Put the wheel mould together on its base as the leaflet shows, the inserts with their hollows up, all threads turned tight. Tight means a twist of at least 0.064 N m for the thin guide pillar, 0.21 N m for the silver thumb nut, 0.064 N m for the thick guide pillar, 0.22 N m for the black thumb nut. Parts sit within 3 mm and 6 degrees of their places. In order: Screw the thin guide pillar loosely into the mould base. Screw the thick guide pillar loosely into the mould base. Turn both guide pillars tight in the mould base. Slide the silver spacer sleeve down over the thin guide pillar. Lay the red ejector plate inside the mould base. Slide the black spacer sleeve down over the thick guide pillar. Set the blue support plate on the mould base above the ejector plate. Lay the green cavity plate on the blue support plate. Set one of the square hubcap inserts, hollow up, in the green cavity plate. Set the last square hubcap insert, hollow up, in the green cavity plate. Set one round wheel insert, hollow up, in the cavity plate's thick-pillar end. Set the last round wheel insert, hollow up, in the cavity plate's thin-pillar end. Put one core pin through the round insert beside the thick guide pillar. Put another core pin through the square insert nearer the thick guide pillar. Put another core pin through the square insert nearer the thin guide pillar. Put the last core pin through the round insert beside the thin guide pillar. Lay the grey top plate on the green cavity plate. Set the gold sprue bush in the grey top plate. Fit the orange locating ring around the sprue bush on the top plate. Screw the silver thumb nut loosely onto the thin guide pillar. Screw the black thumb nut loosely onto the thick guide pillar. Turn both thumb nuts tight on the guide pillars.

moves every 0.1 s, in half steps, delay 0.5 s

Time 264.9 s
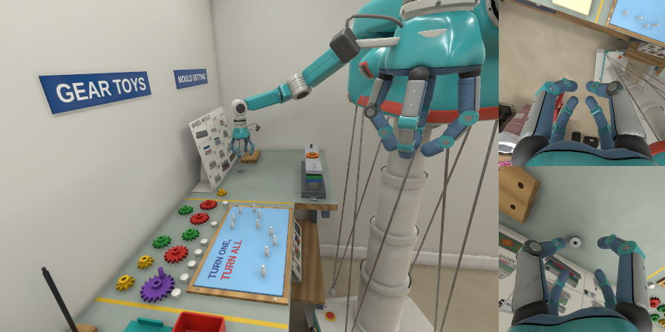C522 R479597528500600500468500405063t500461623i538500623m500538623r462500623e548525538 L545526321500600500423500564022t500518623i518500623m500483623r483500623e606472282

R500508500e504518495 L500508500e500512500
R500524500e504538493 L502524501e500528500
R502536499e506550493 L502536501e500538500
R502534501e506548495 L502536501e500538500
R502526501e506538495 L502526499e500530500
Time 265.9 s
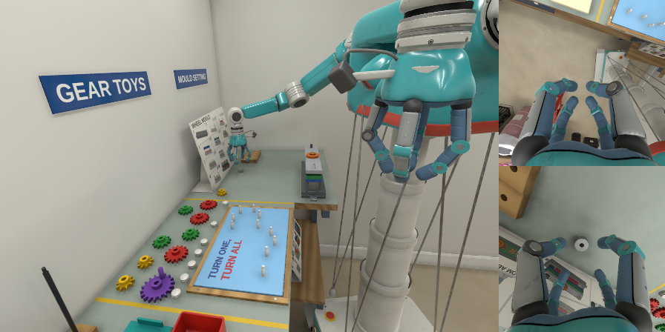C522 R478606529500600500468500405063t500461623i538500623m500538623r462500623e548536536 L545535321500600500423500564022t500518623i518500623m500483623r483500623e606481282

R500516500t500504500i496500500m500496500r504500500
R500532500499498502500t500512500i488500500m500488500r512500500
R501538498
R502536501t500504499i494500499m500493499r506500499
R502532501t500502500i498500500m500498500r502500500
R502526501t500504499i494500498m500494498r506500498
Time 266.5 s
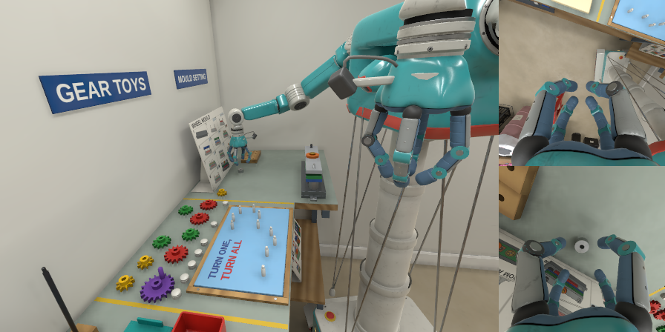C522 R478606530500600500468500405063t500462623i538500623m500538623r462500623e548537534 L545535321500600500423500564022t500518623i518500623m500483623r483500623e606481282

R500514500t500511497i485500495m500485495r515500495
Rt500501500i498500500m500497500r502500500
Rt500505499i492500498m500492498r508500498
Rt500495502i507500503m500507503r493500503
R502498501
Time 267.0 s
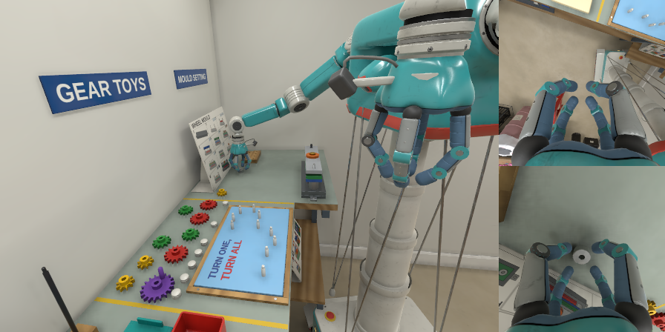C522 R478617530499600500469500405042t500472623i528500623m500528623r472500623e546538529 L545535321500600500423500564022t500518623i518500623m500483623r483500623e606481282

hold
Rt500503501i497500501m500497501r503500501
R502498501500502500500m500495500
Rt500505500i495500500m500494500r505500500
Rt500506500i494500500m500494500r506500500
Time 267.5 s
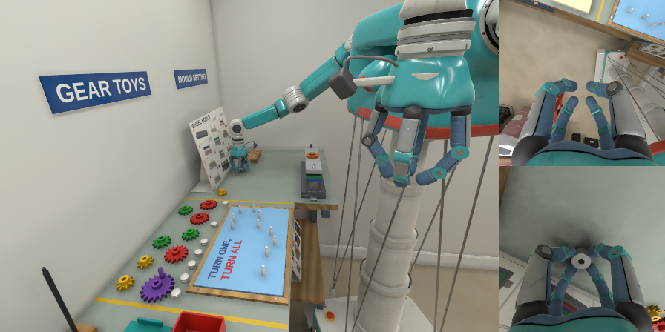C522 R477618529499600500469500405031t500477622i522500622m500521622r478500622e546538528 L545535321500600500423500564022t500518623i518500623m500483623r483500623e606481282

Rt500506500i494500500m500495500r506500500
Rt500506500i494500500m500494500r506500500
Rt500504498i494500497m500493497r506500497
Rt500512494i483500491m500482491r517500491
R500498500t500519488i474500483m500473482r526500483
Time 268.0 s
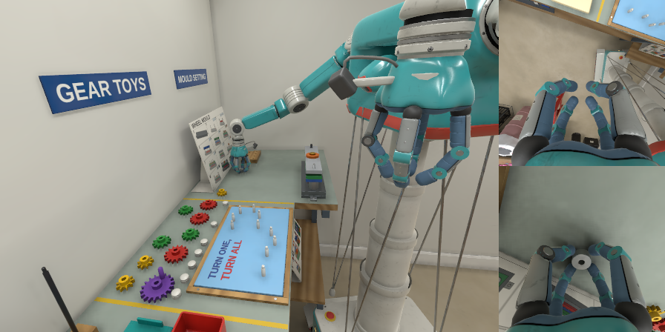C522 R477618530499600500468500405027t500479623i521500623m500520623r479500623e546538528 L545535321500600500423500564022t500518623i518500623m500483623r483500623e606481282

Rt500521487i472500481m500471480r529500481
Rt500520488i473500482r528500482
Ri473500483m500472481
R502492499
R502474499
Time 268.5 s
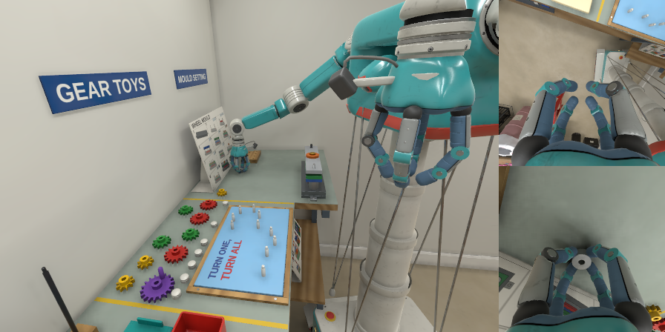C522 R477618530499600500468500405022t500482624i518500623m500517624r482500624e546538528 L545535321500600500423500564022t500518623i518500623m500483623r483500623e606481282

R507454496500496500500 L502498501
R529452477500474500500
R554462455500450500500
R571466441498436499500
R578464433498430499500
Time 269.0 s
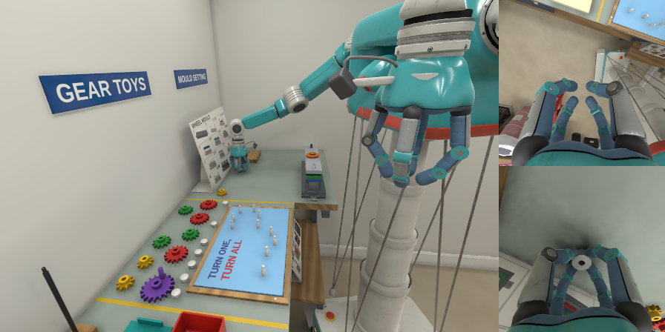C522 R477618529499600500468500405020t500483623i517500622m500517623r483500623e546538528 L545535321500600500423500564022t500518623i518500623m500483623r483500623e606481282

R580464431500430500500
R578464431501430498500
R578464431499428498500
R578464433498430499500
R578464433498430499500
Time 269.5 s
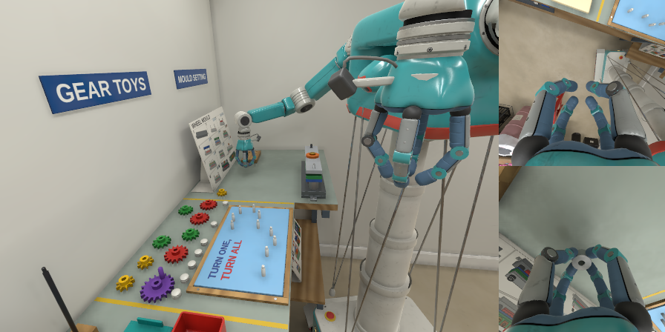C522 R487608521499600500499500400020t500483623i517500622m500517623r483500623e557541540 L545535321500600500423500564022t500518623i518500623m500483623r483500623e606481282

R578464433498430499500
R576464432500428500500
R575464434501430498500
R577464435501430498500
R578464433498430499500
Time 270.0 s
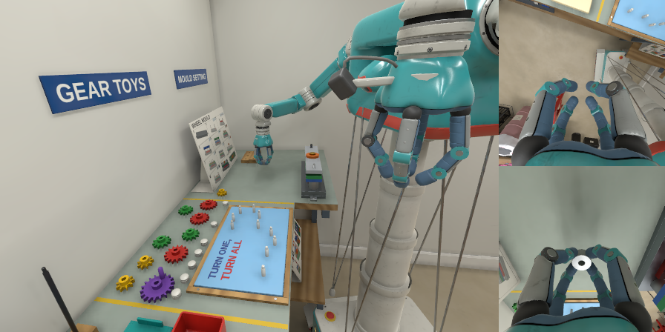C522 R508599503499600500561500421020t500483623i517500622m500517623r483500623e565540549 L545535321500600500423500564022t500518623i518500623m500483623r483500623e606481282

R578464433498430499500
R578464433500430500500
R570466437500436500500e454496458
R562470445501444498500e446484457
R544486463501460498500e455482468
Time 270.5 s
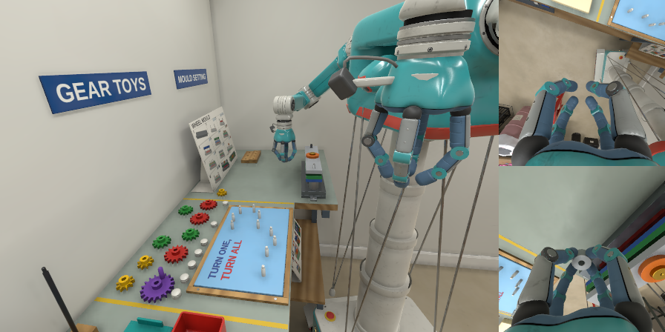C522 R531589483500600500598500482020t500483623i517500622m500517623r483500623e562538548 L545535321500600500423500564022t500518623i518500623m500483623r483500623e606481282

R526502481500478500500e476490483
R512510493500490500500e493498494
R502510499e500502500
R500508500
R500508500
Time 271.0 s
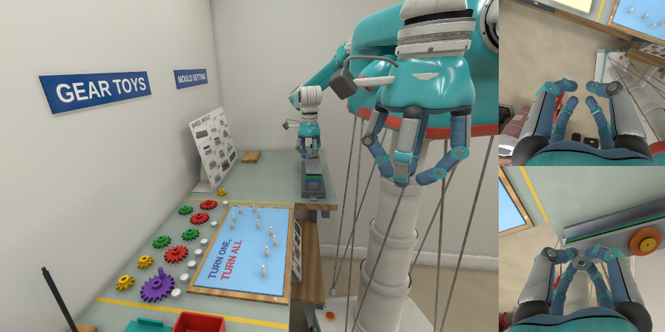C522 R550581467499600500592500540020t500483623i517500622m500517623r483500623e550536538 L545535321500600500423500564022t500518623i518500623m500483623r483500623e606481282

hold
hold
hold
hold
hold
